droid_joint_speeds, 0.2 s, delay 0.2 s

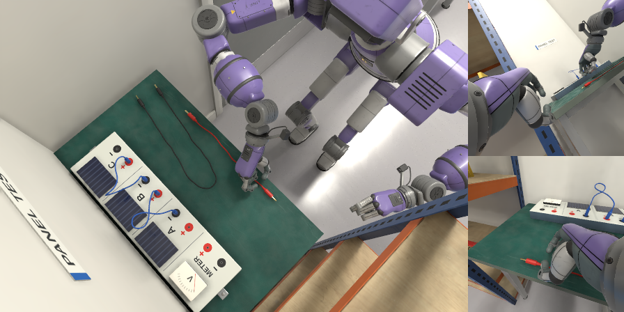R joints 113 35 -90 115 40 -58 103, 534 42 35, 0 52 -86, 100 0 0, 10, tips 18 29 107, 18 65 108, 7 43 74, -10 40 66. L joints -20 45 29 131 -6 16 55, 406 280 42, 74 -34 -58, -52 25 -82, 11, tips 18 -29 106, 18 -66 107, 6 -43 74, -10 -40 66. Torso joints 300. Base. Camera 755 173 1123, -20 -22 -96, -72 69 -1

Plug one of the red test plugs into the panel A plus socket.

[-0.06, -0.21, -0.05, -0.10, -0.15, -0.04, 0.13, 0.90, 0.000, 0.000, 0.000, 0.000, 0.000, 0.000, 0.000, 0.000, 0.000, 0.000, 0.000, 0.000, -0.01, 0.00, 0.02, 0.01, 0.01, -0.01, 0.01, 0.88, 0.000, 0.000, 0.000, 0.000, 0.000, 0.000, 0.000, 0.000, 0.000, 0.000, 0.000, 0.000, -0.005, 0.000, 0.000, 0.00]
